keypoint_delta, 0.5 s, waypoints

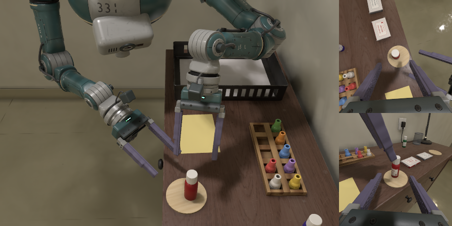R -11 589 469, 71 35 -61, -65 0 -76, 71. L 57 539 456, -7 90 -43, -98 1 18, 72. Camera 658, 0 68 73, 100 0 0

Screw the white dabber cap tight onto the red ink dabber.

R485488514502499503496499496 L506495535494484471494484470
